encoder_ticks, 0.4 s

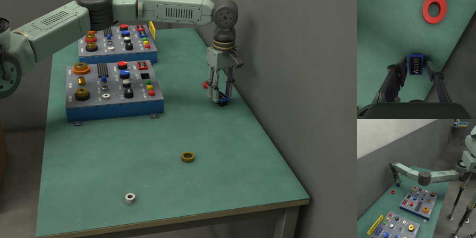R joints -31 99 95 69 80 88 52, 857 -38 38, 1 0 -100, 100 0 1, 44. Torso joints 619. Base. Camera 148 -992 664, 43 74 -52, 87 -50 1
1692,3171,3131,2838,2959,3048,2643,44,619,0,0,2048

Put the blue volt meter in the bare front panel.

1692,3171,3131,2838,2959,3048,2643,0,619,0,0,2048
